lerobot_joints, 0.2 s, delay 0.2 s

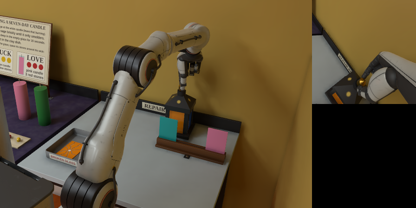R joints -1 30 66 5 62 -55, 787 101 1098, 0 -1 -100, 86 51 -1, 12, tips 21 45 176, 21 92 177, 10 64 89, -14 61 79, -32 60 72. Torso joints 488. Base. Camera -410 -451 1667, 77 44 -45, 51 -86 4
{"j1.pos": -1.4, "j2.pos": 30.0, "j3.pos": 65.9, "j4.pos": 4.8, "j5.pos": 62.2, "j6.pos": -54.7, "grip.pos": 9, "thumb_x.pos": 21.0, "thumb_y.pos": 44.8, "thumb_z.pos": 175.6, "index_x.pos": 21.5, "index_y.pos": 91.9, "index_z.pos": 177.4, "middle_x.pos": 9.6, "middle_y.pos": 64.1, "middle_z.pos": 89.4, "ring_x.pos": -14.5, "ring_y.pos": 60.5, "ring_z.pos": 79.2, "little_x.pos": -32.1, "little_y.pos": 59.6, "little_z.pos": 72.2, "t1.pos": 487.8, "forward.pos": 0.0, "left.pos": 0.0, "turn_left.pos": 0.0}

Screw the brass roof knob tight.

{"j1.pos": 2.2, "j2.pos": 42.0, "j3.pos": 46.9, "j4.pos": 7.6, "j5.pos": 88.1, "j6.pos": -91.1, "grip.pos": 8, "thumb_x.pos": 21.4, "thumb_y.pos": 45.8, "thumb_z.pos": 175.7, "index_x.pos": 22.7, "index_y.pos": 89.8, "index_z.pos": 176.5, "middle_x.pos": 9.6, "middle_y.pos": 64.2, "middle_z.pos": 89.4, "ring_x.pos": -14.3, "ring_y.pos": 60.5, "ring_z.pos": 79.5, "little_x.pos": -32.3, "little_y.pos": 59.6, "little_z.pos": 72.3, "t1.pos": 487.9, "forward.pos": 0.0, "left.pos": -0.1, "turn_left.pos": 0.0}
